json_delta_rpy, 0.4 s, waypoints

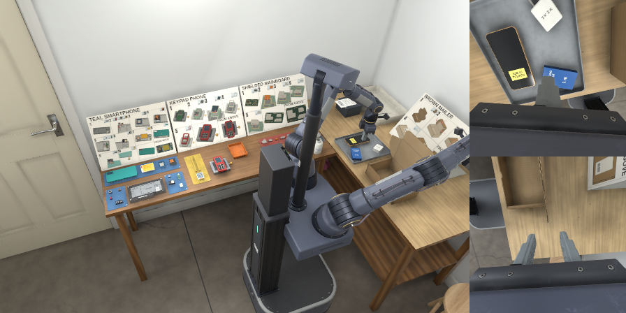R 613 -159 292, 0 22 -98, 100 0 0, 40. L 528 294 106, 0 0 -100, -34 -94 0, 0. Base. Camera -626 -873 1423, 23 68 -70, 94 -33 -1

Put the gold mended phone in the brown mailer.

{"right": {"position": {"x": 0.2, "y": 0.3, "z": -0.1}}, "left": {"position": {"x": 27.8, "y": 73.2, "z": -0.9}, "rotation": {"roll": 0.0, "pitch": 0.2, "yaw": 18.7}, "grip": 0.35}, "base": {"forward": 0.2, "left": 0.0, "turn_left": 0.0}}
